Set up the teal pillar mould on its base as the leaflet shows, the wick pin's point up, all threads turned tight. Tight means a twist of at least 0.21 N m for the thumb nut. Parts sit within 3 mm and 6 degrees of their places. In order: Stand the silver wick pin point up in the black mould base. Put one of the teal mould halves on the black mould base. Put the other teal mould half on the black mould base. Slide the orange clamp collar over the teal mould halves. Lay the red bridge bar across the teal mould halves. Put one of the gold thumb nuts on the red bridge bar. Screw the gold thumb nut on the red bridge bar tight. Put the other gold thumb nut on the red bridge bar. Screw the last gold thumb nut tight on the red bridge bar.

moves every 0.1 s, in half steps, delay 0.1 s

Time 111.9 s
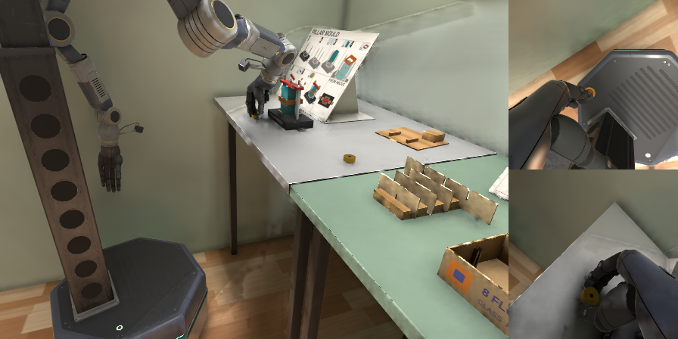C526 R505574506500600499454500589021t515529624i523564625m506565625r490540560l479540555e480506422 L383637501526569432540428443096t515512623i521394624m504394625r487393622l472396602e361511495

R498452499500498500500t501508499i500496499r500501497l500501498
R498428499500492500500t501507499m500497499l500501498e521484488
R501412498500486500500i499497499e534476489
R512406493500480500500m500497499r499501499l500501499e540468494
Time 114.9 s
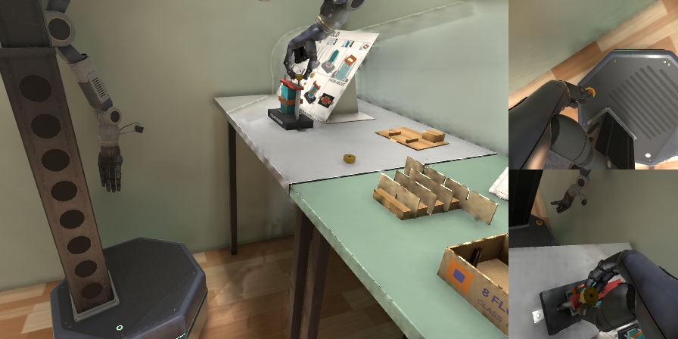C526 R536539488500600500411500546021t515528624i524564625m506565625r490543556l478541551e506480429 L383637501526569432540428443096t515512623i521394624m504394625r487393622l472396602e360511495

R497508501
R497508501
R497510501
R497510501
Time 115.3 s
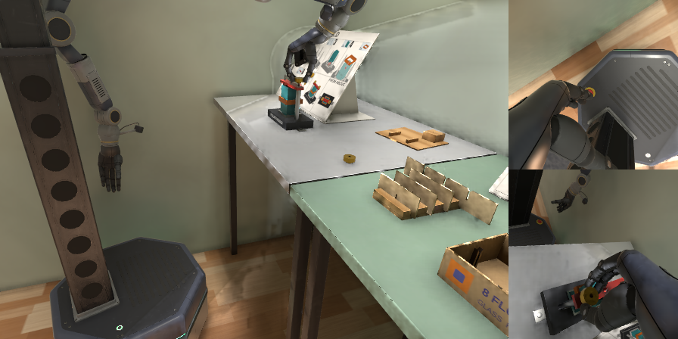C526 R536541488500600500411500546021t515528624i524564625m506565625r490543556l478541551e506480430 L383637501526569432540428443096t515512623i521394624m504394625r487393622l472396602e360511495

Rt499506499i500497500r500500501l501500501
hold
hold
hold
R496500498502530501500t499508498
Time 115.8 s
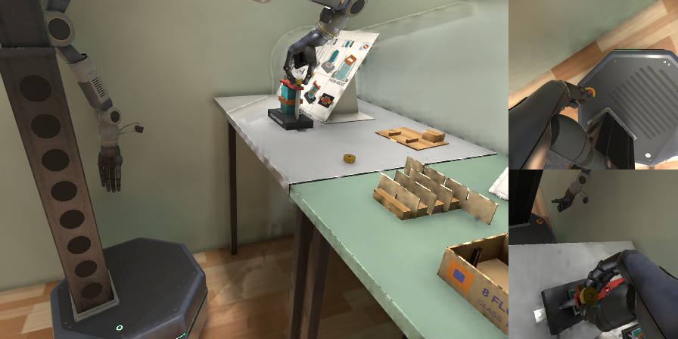C526 R536542488500600500411500546021t515528624i524564625m506564624r490543557l479541552e506481430 L383637501526569432540428443096t515512623i521394624m504394625r487393622l472396602e360511495

R496500498500564500500t500513496i499495498m500496498e473536435
R496500498500588500500t502520493i499492497m499493497
R496500498500602500500t503523493i498490497m499491497r500500499
R496500498500608500500t504527490i498488496m499488495l500500499
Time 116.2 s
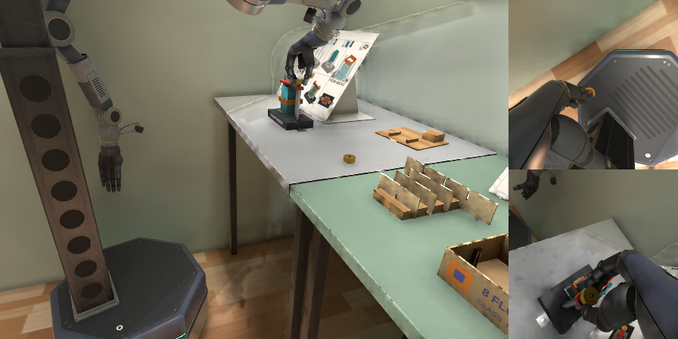C526 R536543488500600500438500578020t513529624i524563625m506564624r490543557l479542552e500488418 L383637501526569432540428443096t515512623i521394624m504394625r487393622l472396602e360511495

R496500500500608500500t505529489i498486496m500486495e416558448
R496500500500608500500t505527490i498486496m500487495
R496500500500608500500t505525491i498488496m500488495r500500499
R497500501498608499500t505521493i498491497m499490496
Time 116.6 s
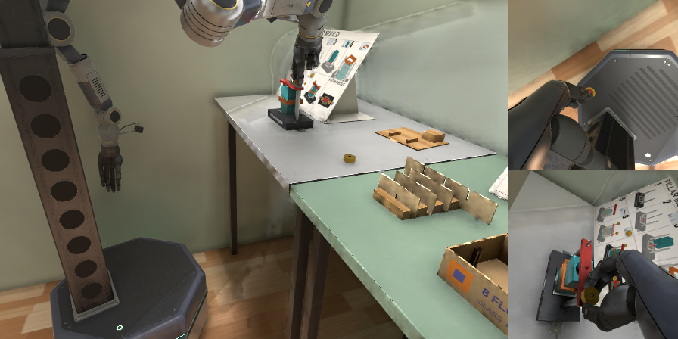C526 R536543488499600500515500599019t513530624i525563625m506565625r490543557l478541551e482501407 L383637501526569432540428443096t515512623i521394624m504394625r487393622l472396602e361511495

R498500499498608499500t504516495i498493498m500492497
R498500499499610497500t504513496i498495498m500493498
R498500499498610499500t503512497m500494498
R498500499498608499500t503511497i499495498e514504551
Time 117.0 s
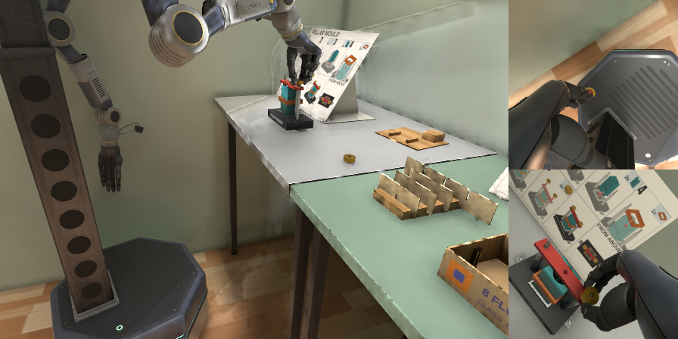C526 R536543488500600501583500556020t514530624i524564625m506565625r490543556l478541551e466512414 L383637501526569432540428443096t515512623i521394624m504394625r487393622l472396602e361511495

R498500499498610499500i499494498
R499500497497610501500t503514496i499492498m500492497
R498498499497606501500t503518494i498490497m500491496
R498498499498594499500t502520493i498489497m500491496e556470570
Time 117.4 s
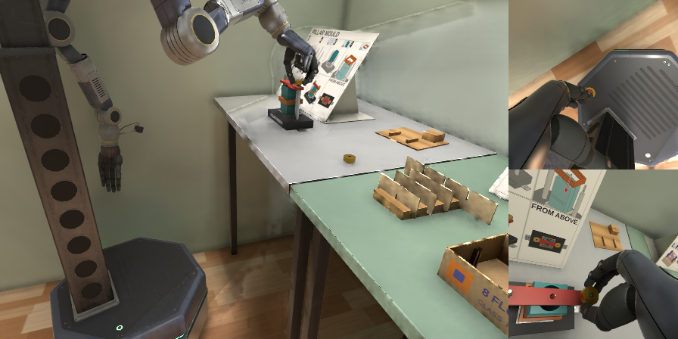C526 R536543488499600501597501476020t516529624i524564625m506564625r490543556l478541551e473511427 L383637501526569432540428443096t515512623i521394624m504394625r487393622l472396602e361511495

R498498499498578499500t501515496i499492498m499493498
R498498499500552500500t500505499i500498500m500498500
R498498499500524500500t500499500i500501500m500501500
R497498496499492502500t501498500i500503500m500502500
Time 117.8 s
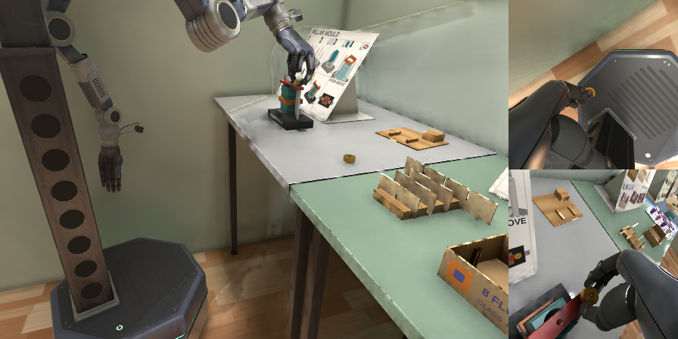C526 R536543488500600501568500427020t515529624i524564625m506565625r490543556l478541551e481506440 L383637501526569432540428443096t515512623i521394624m504394625r487393622l472396602e361511495

R497498496499462502500t501497500i500504500m500503500
R499498497500428500500t500496500i500504500m500504500
R498498499501404498500t500495500i500505500m500505500r500500503l500500503e454528423
R496498498500394500500r500499504l500499503
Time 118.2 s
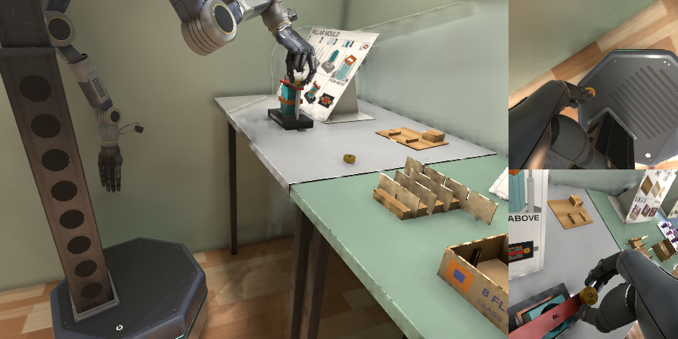C526 R536543488499600500585501448028t516526624i524568626m506568625r490543556l478541551e478508434 L383637501526569432540428443096t515512623i521394624m504394625r487393622l472396602e361511495

R496498498500390500500t500498500r500498507l501498506
R498498499503390499500e455512441
R500498500503392499500r500501503l500500503
R500498500501392498500r500500502l500500502
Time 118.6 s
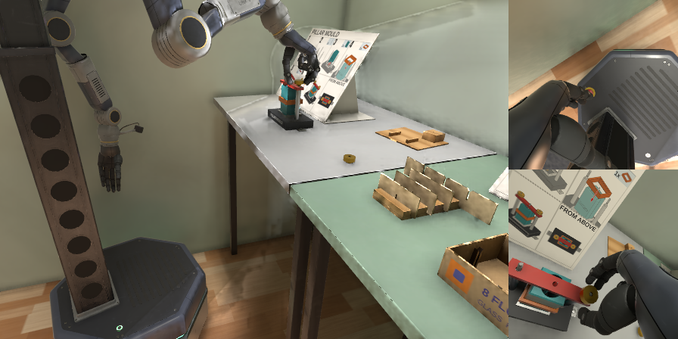C526 R535543488499600500596501527035t516522624i524572625m506571625r490541563l479539557e467512419 L383637501526569432540428443096t515512623i521394624m504394625r487393622l472396602e361511495

R500498500501390498500r500500502l500500502
R501500498502390501500
R502500496501392503500r500499501
R501498498501392503500r500499501
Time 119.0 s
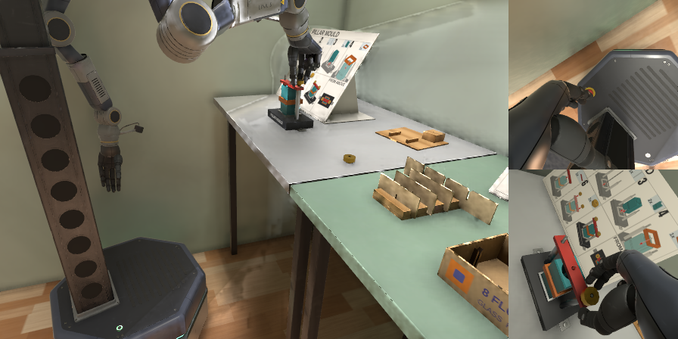C526 R535543488500600499545501589035t515522624i524572625m506572625r490541565l479540559e475506408 L383637501526569432540428443096t515512623i521394624m504394625r487393622l472396602e360511495

R500496500502392501500
R499494502502390501500
R498494504502392501500e584430561
R498494504502398501500
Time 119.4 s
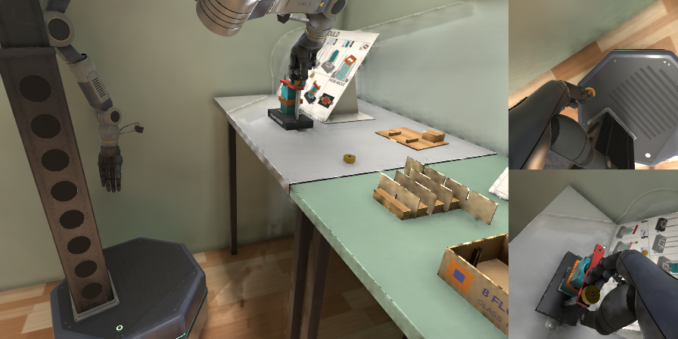C526 R536543487500600499465501594035t515522624i524572625m506572625r490540566l479540559e494493412 L383637501526569432540428443096t515512623i521394624m504394625r487393622l472396602e360511495

R499496502500406500500t500504500i500495500m500496500
R497496501500430500500
R497496501500458500500t499504500i500495500m500496500
R498498499500484500500t499504500i499495500m500496500
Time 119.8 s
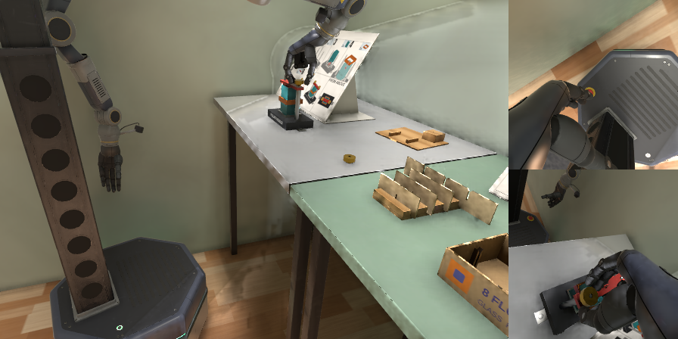C526 R536542488500600500414500550029t516525624i524568625m506569625r490540566l479540559e505481428 L383637501526569432540428443096t515512623i521394624m504394625r487393622l472396602e361511495

R496498498500506500500m500496500
R499498497500536500500t500501500i500499500m500499500
R499500497500564500500t501511497i499494498m500496498r500500499l500500499e474532437
R496500498500586500500t503522493i498488496m500491496r500500497l500500497
